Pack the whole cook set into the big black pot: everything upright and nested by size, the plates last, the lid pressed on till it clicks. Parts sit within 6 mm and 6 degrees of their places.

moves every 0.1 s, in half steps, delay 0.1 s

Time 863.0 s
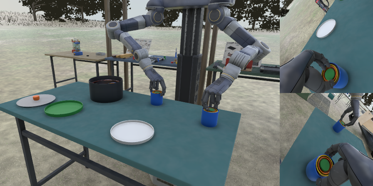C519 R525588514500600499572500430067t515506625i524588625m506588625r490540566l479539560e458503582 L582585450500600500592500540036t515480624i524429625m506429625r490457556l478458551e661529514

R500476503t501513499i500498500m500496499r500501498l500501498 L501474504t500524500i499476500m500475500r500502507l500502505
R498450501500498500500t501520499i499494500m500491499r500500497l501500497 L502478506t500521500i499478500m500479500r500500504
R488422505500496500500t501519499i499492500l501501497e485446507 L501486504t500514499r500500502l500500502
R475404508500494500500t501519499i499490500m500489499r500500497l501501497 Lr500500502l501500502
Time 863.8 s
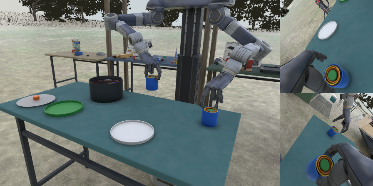C519 R516564516500600499575500434065t515508625i524588625m506588625r490540561l479540555e453489592 L582580451500600500592500540096t515511623i524396625m506396625r490459564l479461558e662528513

R403462523500492500500r500501497l500501498e495500565
R399474524500492500500e500510555 Lr500501501
R395486525500490500500e502514546
R395494525500490500500r499501498l500501498e502508533
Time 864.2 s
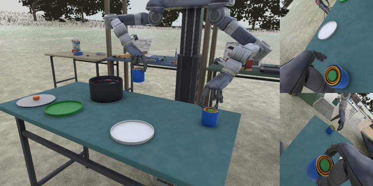C519 R495555521500600499579499439065t515508625i524588625m506588625r490541558l479541553e451489607 L582579451500600500592500540096t515511623i524396625m506396625r491459566l479461559e662528513

R395498525501492502500
R395498525501492502500 L501498502
R395500525500492500500r500502499e501506502
R396500523500492500500e500502494
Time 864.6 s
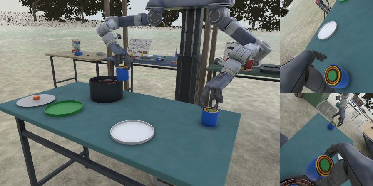C519 R472554526500600500583499444065t515508625i524588625m506588625r490542556l478542551e452492613 L582580451500600500592500540096t515511623i524396625m506396625r491460566l479461559e662528513

R399502524501492502500e498500483
R403504523501492502500e498502473
R421506518500494503500e498502473
R444508514501496502500e500504476
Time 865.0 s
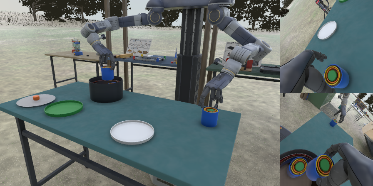C519 R449555531501600500586499449065t515508625i524588625m506588625r490543556l478542551e452492611 L582580451500600500592500540096t515511623i524396625m506396625r491460566l479461559e662528513

R471504509501498502500e501504486
Re500498494
hold
hold
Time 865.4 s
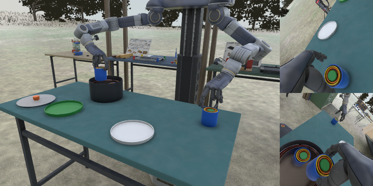C519 R441556533500600500587499451065t515508625i524588625m506588625r490543556l478542551e452493608 L582580451500600500592500540096t515511623i524396625m506396625r491460566l479461559e662528513

hold
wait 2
R503498500 L503498500
hold
R503498500
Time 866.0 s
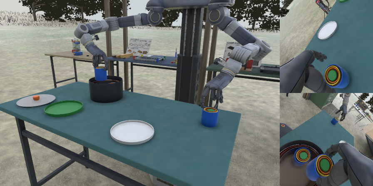C519 R441556532500600500587500451065t515508625i524588625m506588625r490543556l478542551e452492608 L582580451500600500592500540096t515511623i524396625m506396625r491460566l479461559e662528513

hold
R501498502
R500510500
R499530498
R497556500 L501500502
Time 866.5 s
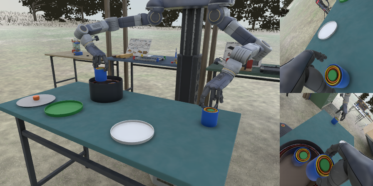C519 R441558532500600500587500451065t515508625i524588625m506588625r490543556l478542551e452493608 L582579451500600500592500540096t515511623i524396625m506396625r491460566l479461559e662528513

R500578500e507540478
R503586500e509542474
R501582502e512540477
R501568502e512534477
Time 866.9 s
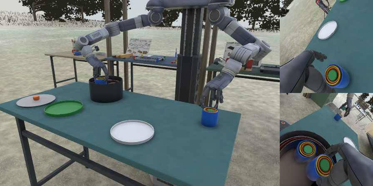C519 R441575532500600500587500451065t515508625i524588625m506588625r490543556l478542551e453501604 L582580451500600500592500540096t515511623i524396625m506396625r491460566l479461559e662528513

R501548502e510524481
R501526502
R501508502
hold
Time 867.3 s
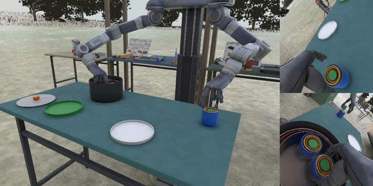C519 R440584532500600500587500451065t516508625i524588625m506588625r490543556l478542551e455507600 L582580451500600500592500540096t515511623i524396625m506396625r491460566l479461559e662528513

hold
hold
Rt501510500i499495500m500495500 L498516501t500493501i500509501m500508500
R501500502500502500500t499500500i500500501m500499500 L498534501t500489501i500513501m500512500
Rt500499500i500502500m500502500 L498542501500502500500t500486501i500512500m500512500
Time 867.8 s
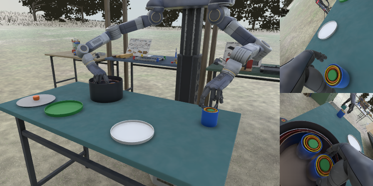C519 R441584532500600500587500451065t516507625i524588625m506588625r490543556l478542551e455507600 L582581451500600500592500540096t515509624i524398625m506398625r491460566l479461559e662528514

R501500502500498500500t500498500i500503500m500503500 L501538502t500489500i500509499m500512500
Rt500497500i500504500m500504500 L501522502t500490500i500510500m500512500e497504500
R501494502t500494500i500505500m500505500r500499502l500499501 L501506502t500501500i500499500m500500499
R503472503i500503500m500503500r500496504l501497503 Lt500495500i500500501m500500499r500500499l500500499
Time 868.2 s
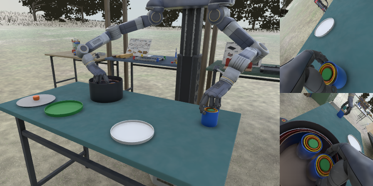C519 R441585532500600500587500451071t515505625i524591626m506591625r490543556l478542551e455507600 L582589451500600500592500539068t515495625i524413625m506413626r491460566l479461559e660531514

R503450503r500499505l501498505 L504496502t500487500i500503500m500502499r500500497l501500497
R506436500r500499503e490466516 L503474503500498500500t501483500i499507500m500507500
R512434495r500500506l500500502e490464513 L500446503500494500500t501486500r500500497
R534452478501502502500l500500503e494474505 L497418508498486501500t501484499i499510499m500510499r500500497l501500497
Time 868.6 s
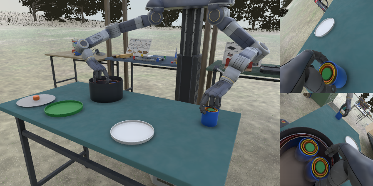C519 R441574531500600500587500451079t515500625i524594626m506594625r490541561l479539555e453501604 L582585451500600500592500540066t515493625i524412626m506412625r491460563l479461557e662529514

R558474460501504504500r500500504e497486497 L493400519500476500500m500510499
R576490448502504506500r500500502l500500503e499492480 L485398534500472500500i500510500r499500497
R585496440504506505500e501492470 L478406551500472500500i500508500r499500497l500500498
R590498439504506505500e502492459 L468428570500472500500
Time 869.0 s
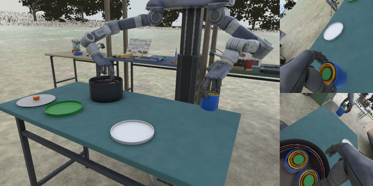C519 R452569524497600501586503450079t515500625i524594626m506594625r490541565l478539558e453498603 L580567455500600500585500553065t515494625i524413625m506413625r491460561l480461554e665525514

R590500439502506506500l501500501e504492452 L461450581500472500500
R588500440504506507500e506488442 L465472575501476502500r500499498l500499499
R588498440504504507500e511490436 L473486558501484502500
R588498440502504506500e515492432 L485496531501492502500
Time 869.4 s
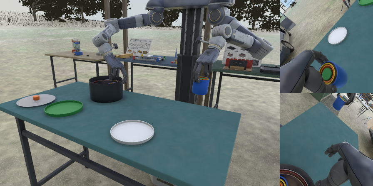C519 R471569510493600505584509446079t515500625i524594626m506594625r490540566l479539559e453496593 L573556470500600499572500569065t515494625i524413625m506413625r490460558l479461553e663527513

R588498437502506506500e520486428 Lr500499499l500499499
R588498440502506506500e526488423 L503500503502500499500
R584496444502504506500e531488423
R567498455501504504500e530494437 Lr500498499l500499499
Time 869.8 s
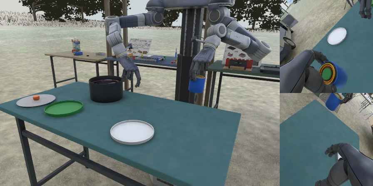C519 R490569496488599508581514443079t515500625i524594626m506594625r490540566l479539560e458493577 L571555474500600500570500572065t515494625i524413625m506413625r490459557l478459551e662528513

R546498468500504503500e525494452
R524498485e515500474
R509498498500500500500
hold
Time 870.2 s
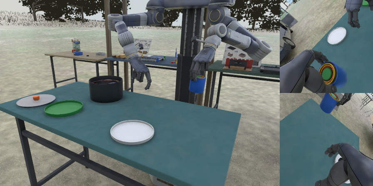C519 R501569488486599510579517441079t515500625i524594626m506594625r490540566l479539560e463491566 L571555474500600500570500572065t515494625i524413625m506413625r490457556l478458551e662528513

hold
hold
hold
hold
R498498504
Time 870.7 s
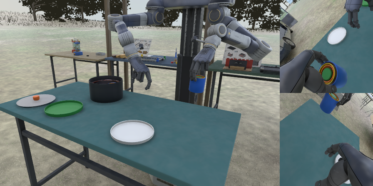C519 R501569488486599510579517442079t515500625i524594626m506594625r490540566l479539560e463492566 L571555474500600500570500572065t515494625i524413625m506413625r490457556l478458550e662528513

hold
hold
hold
B500498499
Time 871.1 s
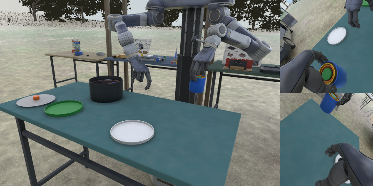C519 R501569488486599510579517442079t515500625i524594626m506594625r490540566l479539560e463492567 L571555474500600500570500572065t515494625i524413625m506413625r490457556l478458550e662528513

B500492498
B501484495
L494496505 B501475493
B501467490
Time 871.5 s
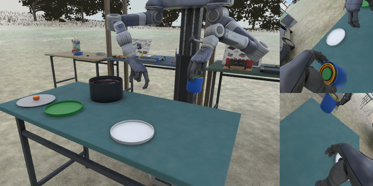C519 R496568491486598510579518441079t515500625i524594626m506594625r490540566l479539560e459492569 L567556476500600500570500571065t515494625i524413625m506413625r490457556l478458550e658528514

B501460488
B502453485
B502447484
B501442482
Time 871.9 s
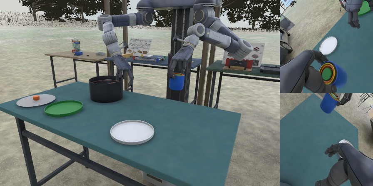C519 R475569504486598511576517438079t515500625i524594626m506594625r490540566l479539560e444492582 L545555486500600500573500568065t515494625i524413625m506413625r490457556l478458550e640528519

B501438481
B502434480
B502432479
B501431478
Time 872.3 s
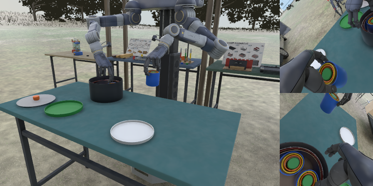C519 R446569525487599511573517433079t515500625i524594626m506594625r490540566l479539560e420492603 L514555502500600500577500564065t515494625i524413625m506413625r490457556l478458550e612528530

B501430478
B502431479
B502433480
B502436481
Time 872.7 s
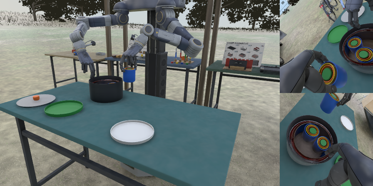C519 R415569549488599512568517429079t515500625i524594626m506594625r490540566l479539560e394491629 L482555523500600500581500558065t515494625i524413625m506413625r490457556l478458550e581528543

B501440482
B501445483
Li498509500 B501451484
B502457486
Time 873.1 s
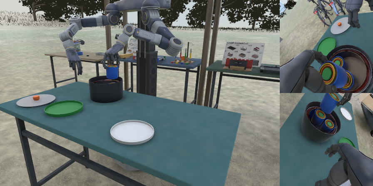C519 R390569571489599513564517425079t515500625i524594626m506594625r490540566l479539560e373491653 L455555541501600500584500554065t515494625i524413625m506413625r490457556l478458550e555528557

B502464489
B501471492
B501480494
B500488496
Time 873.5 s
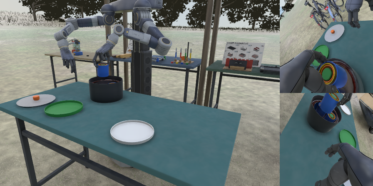C519 R376569585489599513562517423079t515500625i524594626m506594625r490540566l479539560e361492669 L440555553501600500586500551065t515494625i523413625m506413625r490457556l478458550e540528566

hold
hold
hold
hold
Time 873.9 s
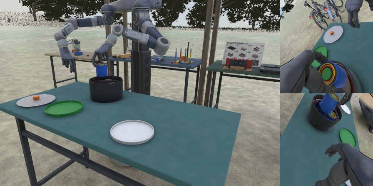C519 R375568586489599513561517423079t515500625i524594626m506594625r490540566l479539560e359492672 L439555554500600500586500551065t515494625i523413625m506413625r490457556l478458550e537528568

hold
hold
hold
hold
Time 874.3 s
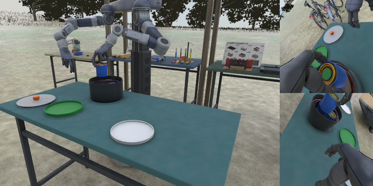C519 R375569586489599513561517423079t515500625i524594626m506594625r490540566l479539560e359492672 L439555554500600500586500551065t515494625i523413625m506413625r490457556l478458550e537528568

hold
Rt500505500i500495500m500494500 L512516493495500497500
R501498503500502500500t500511500i500489500m500488500 L518536488492500494500
Rt500511500i500489500m500488500 L513562492493500496500
